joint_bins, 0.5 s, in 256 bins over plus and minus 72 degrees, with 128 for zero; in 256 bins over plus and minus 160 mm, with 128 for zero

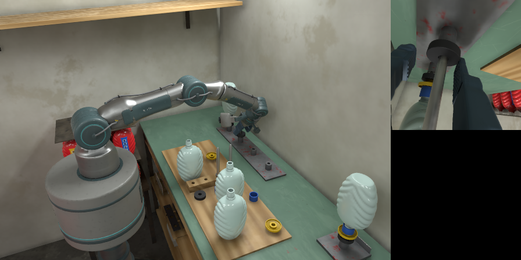R joints -5 76 44 38 71 -110, 742 205 74, -15 58 -80, -99 -15 7, 62. Torso joints 249. Base. Camera 66 -1010 867, 30 82 -49, 93 -37 -5

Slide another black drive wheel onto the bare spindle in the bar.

130 124 131 128 129 127 176 128 128 128 128
